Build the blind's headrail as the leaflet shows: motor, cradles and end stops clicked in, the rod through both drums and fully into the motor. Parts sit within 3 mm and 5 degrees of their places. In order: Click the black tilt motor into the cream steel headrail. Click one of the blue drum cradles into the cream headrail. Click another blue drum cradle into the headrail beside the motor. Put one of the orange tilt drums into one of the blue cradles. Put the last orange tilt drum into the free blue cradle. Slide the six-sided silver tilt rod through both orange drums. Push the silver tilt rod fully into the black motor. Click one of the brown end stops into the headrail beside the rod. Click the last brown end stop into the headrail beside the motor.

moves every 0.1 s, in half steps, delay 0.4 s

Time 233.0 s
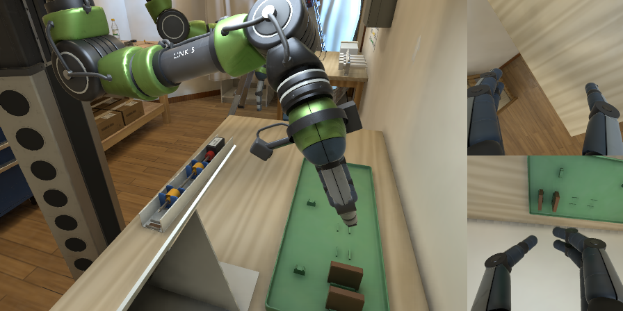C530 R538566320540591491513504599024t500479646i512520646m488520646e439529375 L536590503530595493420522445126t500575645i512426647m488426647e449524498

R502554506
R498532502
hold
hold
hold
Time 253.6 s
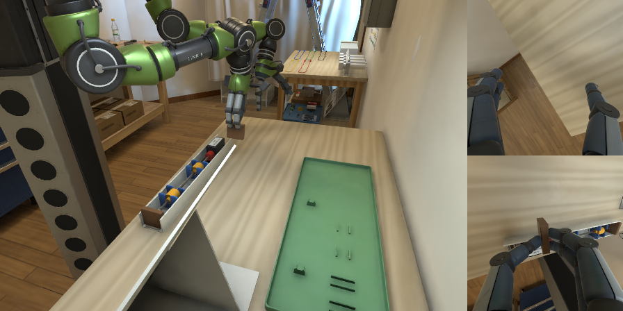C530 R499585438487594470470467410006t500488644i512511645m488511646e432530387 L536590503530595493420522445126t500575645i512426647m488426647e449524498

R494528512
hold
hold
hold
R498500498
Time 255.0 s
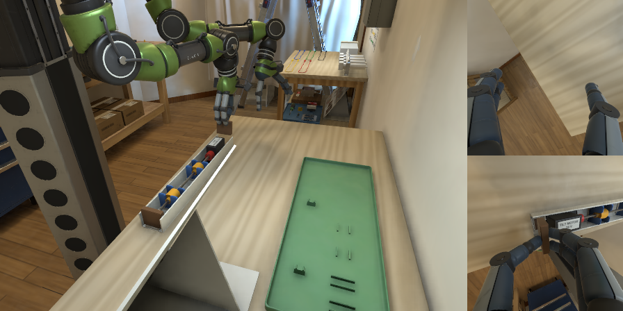C530 R490592459488594469466466412006t500488644i512511645m488511646e436529394 L536590503530595493420521445126t500575645i512426647m488426647e449524498

R498500496
R496504496502498498500
R494506494504498498500
R492506494506498498500
R494508496504498500500
R496512496
R498514498
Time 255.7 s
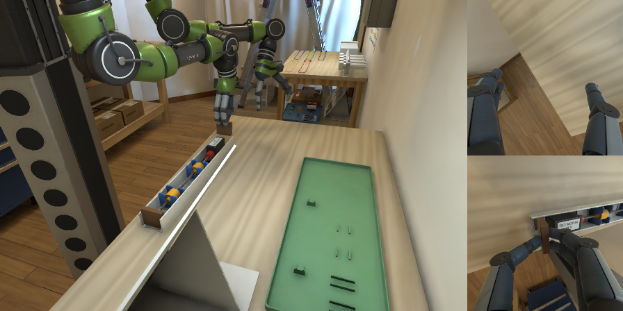C530 R490593458488594469466467412006t500488644i512511645m488511646e435529394 L536590503530595493420521445126t500575645i512426647m488426647e449524498

R498514498
R498512500
R498498498
hold
hold
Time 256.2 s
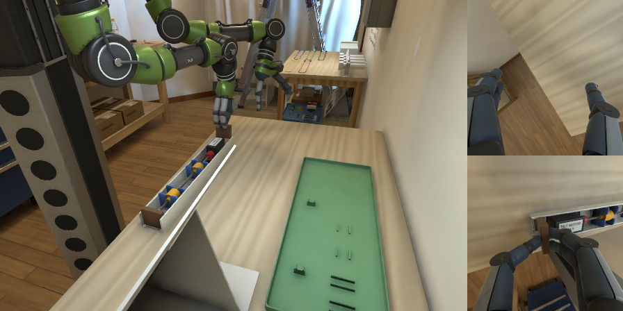C530 R490595458489595471467469411006t500488644i512511645m488511646e434529392 L536590503530595493420521445126t500575645i512426647m488426647e449524498

hold
hold
hold
hold
R498502500t500526486i500476487m500474486
R498504502
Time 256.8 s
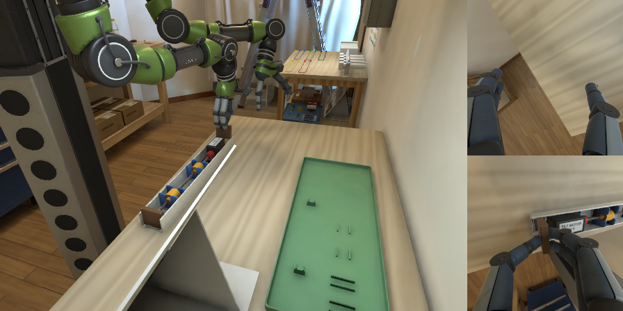C530 R490595458489595471467469411006t500488644i512511645m488511646e434529392 L536590503530595493420521445126t500575645i512426647m488426647e449524498

R498508502
R498510500502500498500
R498512498
R498514498
R498514498500500500500
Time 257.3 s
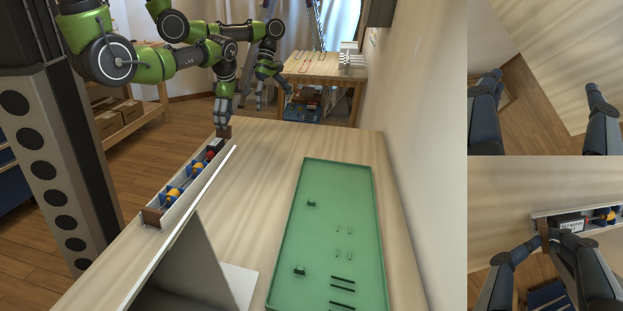C530 R490596458489595471467469411006t500488644i512511645m488510646e434529393 L536590503530595493420521445126t500575645i512426647m488426647e449524498

R498514498
R500512498
R498514498
R498512500
R498514500
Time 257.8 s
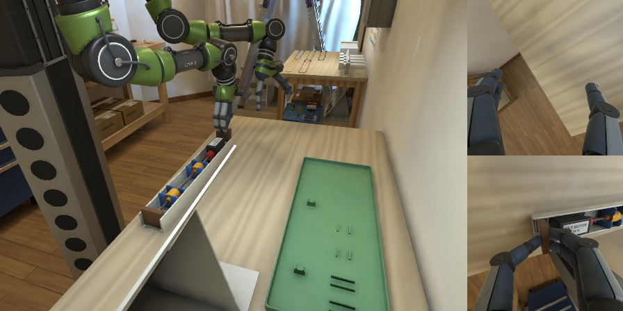C530 R490599458489595472467470411006t500488644i512511645m488510646e434529393 L536590503530595493420521445126t500575645i512426647m488426647e449524498

R498512500
R498514498
R498512498
R498514498
R498514498
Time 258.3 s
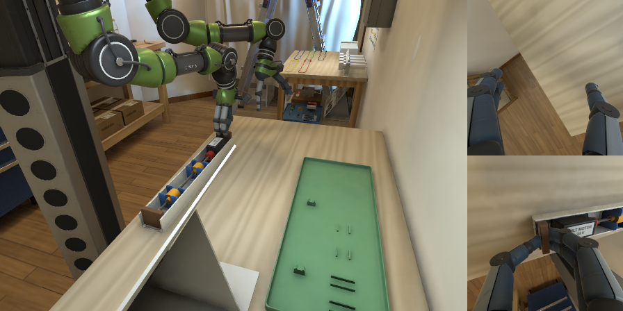C530 R490602458489595471467469411006t500488644i512511645m488510646e435529393 L536590503530595493420521445126t500575645i512426647m488426647e449524498

R498514498
R498498498
hold
hold
hold
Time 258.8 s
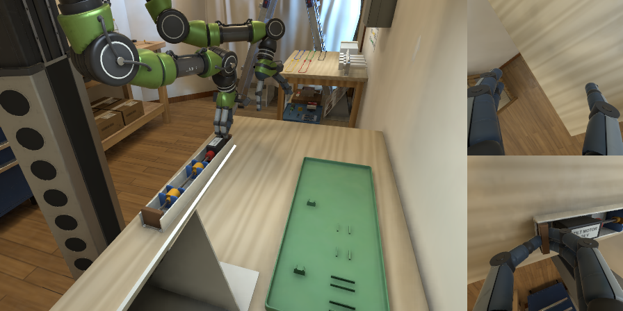C530 R490604458489595472467470411005t500488644i512511645m488510646e435529393 L536590503530595493420521445126t500575645i512426647m488426647e449524498

hold
hold
R498500498t500515494i500486494m500485494
R500500500t500501500i500499500m500498500
R500500502t500499500i500501500m500501500
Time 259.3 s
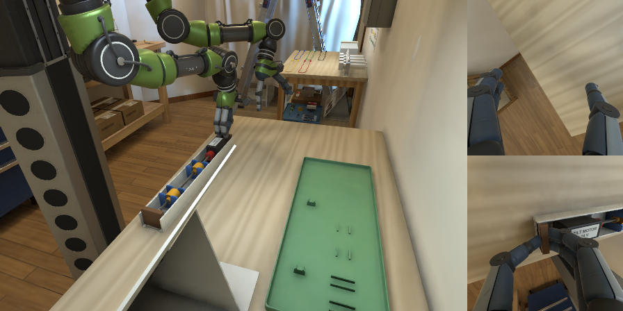C530 R490604458489595472467469411006t500488644i512511645m488510646e435529393 L536590503530595493420521445126t500575645i512426647m488426647e449524498

R500500504t500498500i500502500m500502500
R500494504t500497499i500503499m500503499
R500488502i500503500m500503500
R498478498504500496500m500502500
R496472494508500492500i500501500m500501500
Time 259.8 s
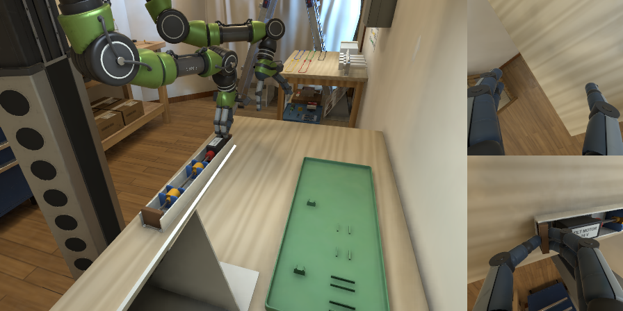C530 R490604459489595471467469411010t500486645i512513646m488512646e435529394 L536590503530595493420521445126t500575645i512426647m488426647e449524498

R494472490514500486500t500501500
R492472486518500484500t500499501i500502500m500503500
R492476486520500484500t500498501
R494480488518500486500t500497501i500502501m500503500
R496488494512500490500t500498501i500502501
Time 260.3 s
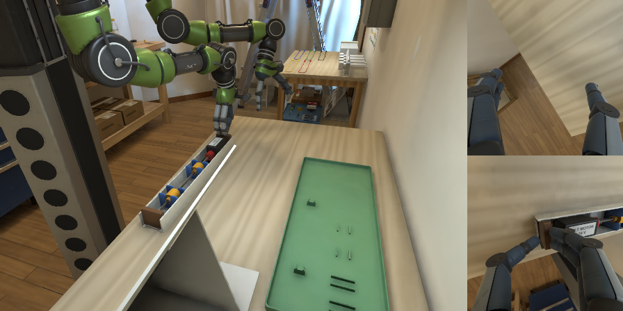C530 R490600459491596474466473410015t500483644i512516646m488515646e434529392 L536590503530595493420521445126t500575645i512426647m488426647e449524498

hold
hold
hold
R498498498
hold
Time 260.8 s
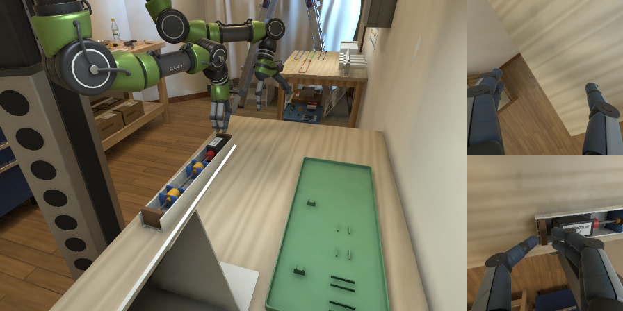C530 R489596457501599486464487408020t500481645i512518646m488518646e427531384 L536590503530595493420521445126t500575645i512426647m488426647e449524498

R496500496502500498500t500505500i500495500m500496500
R496502496508500492500
R494504496512500488500t500505500i500495500
R494504494516500486500t500505500i500495500m500496500
R494506494514502488500t500504500i500495500m500496500
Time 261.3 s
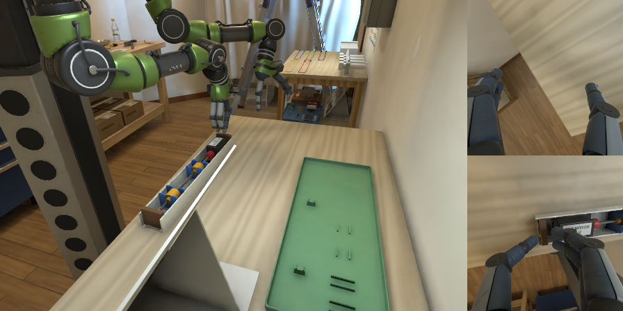C530 R489596457501599486464488407021t500480645i512518646m488518646e426531383 L536590503530595493420521445126t500575645i512426647m488426647e449524498

R496508496t500503500
R498510498504500496500t500502499i500498499m500499500
R500512498t500508497i500495498m500495499
R498514498t500502500i500499500m500499500
R498514498t500504498i500496499m500497499
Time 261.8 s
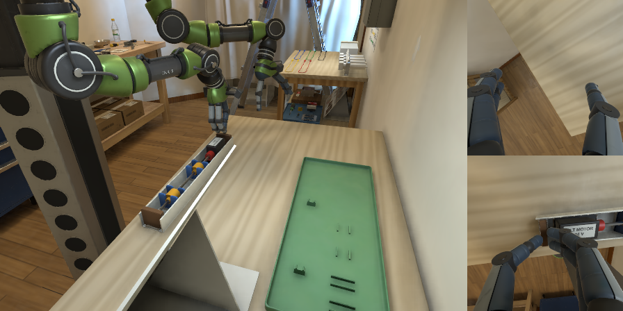C530 R489597456509600495463498407006t500488645i512511647m488512646e422531378 L536590503530595493420521445126t500575645i512426647m488426647e449524498

R498514500t500496502i500502501m500500501
R498512500
R498514498t500495502
R496518496t500495502m500501501
R496524496
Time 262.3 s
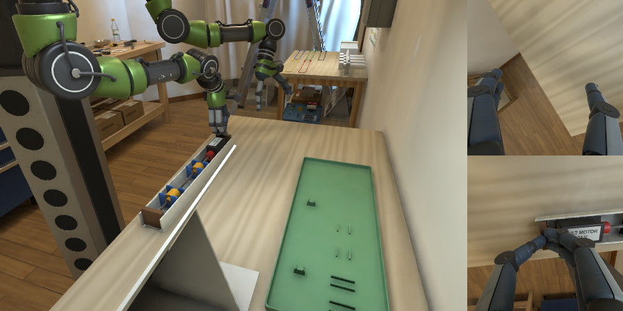C530 R489600456510599496463500407000t500493644i512507646m488509646e421530377 L536590503530595493420521445126t500575645i512426647m488426647e449524498

R496526494t500495503
R496526494
R500500498500500500500t500492504
Rt500491505m500498499
Rt500490505
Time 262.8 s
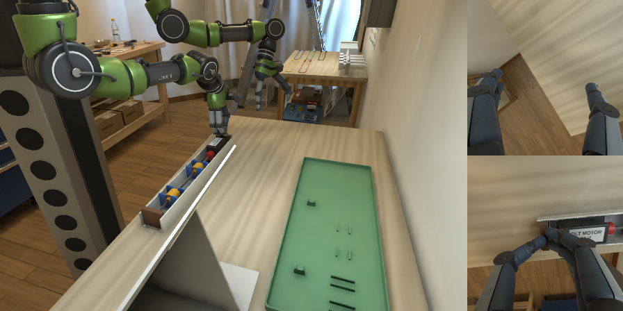C530 R489601457511599497463501407000t500493643i512509646m488510647e422530378 L536590503530595493420522445126t500575645i512426647m488426647e449524498

hold
hold
Rt500503498
R496496500t500500498i500506501m500504500
R498492502t500491498i500516500m500514500
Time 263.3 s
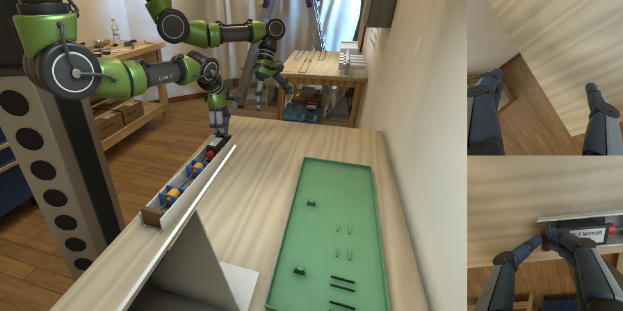C530 R490601457510599497464501407008t500485648i512509646m488510647e422531378 L536590503530595493420521445126t500575645i512426647m488426647e449524498

R498486500t500485499i500519500m500521499
R498476500i500513499m500514499
R498470498i500506500m500509500
R496462496
R494456494m500500501
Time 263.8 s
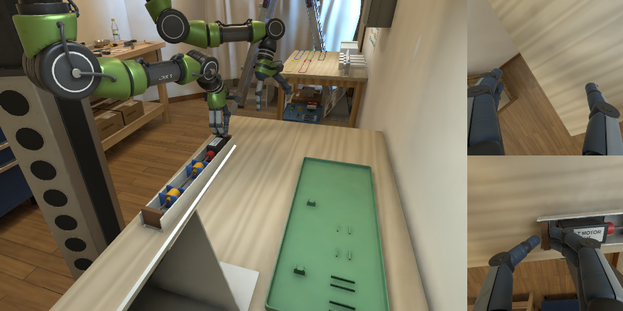C530 R489600457510599497464501407021t500480646i512519647m488518647e422531378 L536590503530595493420521445126t500575645i512426647m488426647e449524498

R488448488
R480436478
R469418465
R463406457
R461408455
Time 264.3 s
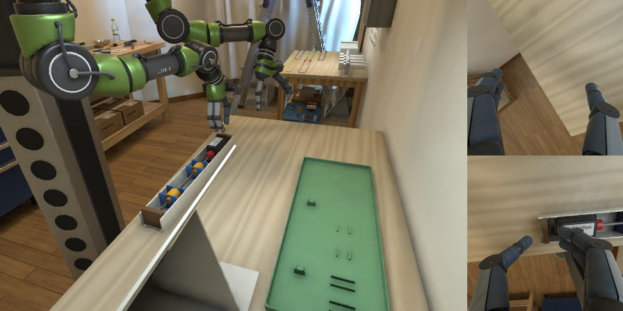C530 R489593457511599497463501407041t500471646i512528647m488529647e421530377 L536590503530595493420521445126t500575645i512426647m488426647e449524498

R463418459
R471436467
R478454478
R488474488
hold
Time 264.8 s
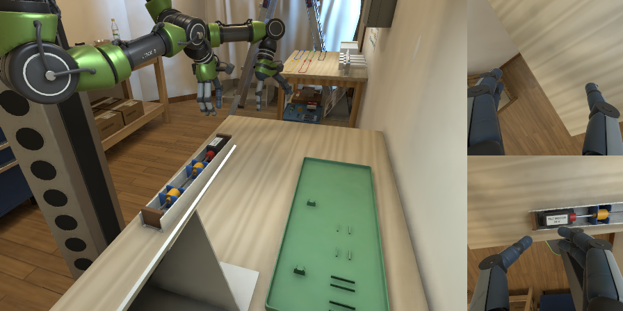C530 R483576449511599497464502407040t500471646i512528647m488528647e415529370 L536590503530595493420521445126t500575645i512426647m488426647e449524498

hold
hold
hold
hold
hold
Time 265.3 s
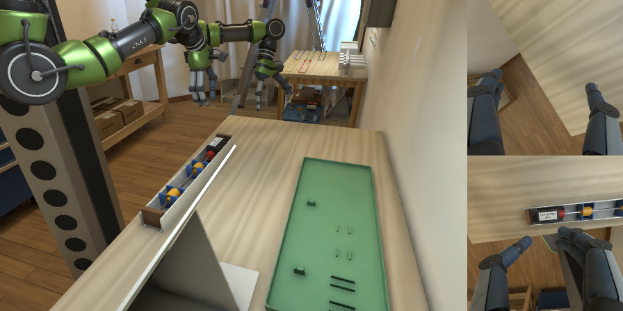C530 R480568446511599497464501407040t500471646i512528647m488528647e412529366 L536590503530595493420521445126t500575645i512426647m488426647e449524498

hold
hold
hold
hold
hold
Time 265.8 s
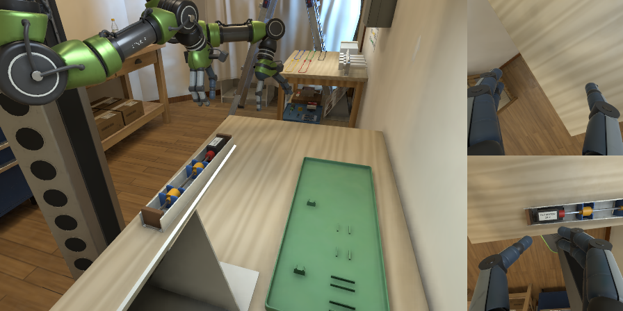C530 R480568446510599497463501407040t500471646i512528647m488528647e412529366 L536590503530595493420522445126t500575645i512426647m488426647e449524498

hold
hold
hold
hold
hold
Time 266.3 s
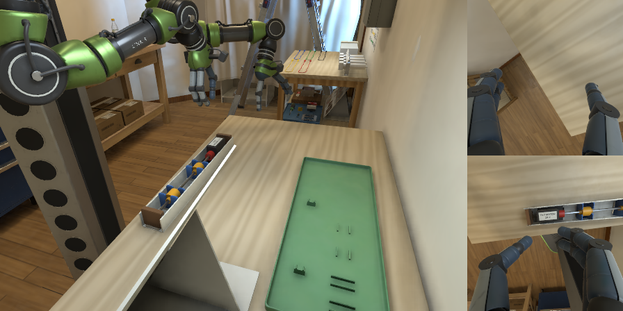C530 R480568446510599497463501407040t500471646i512528647m488528647e412529366 L536590503530595493420521445126t500575645i512426647m488426647e449524498

done
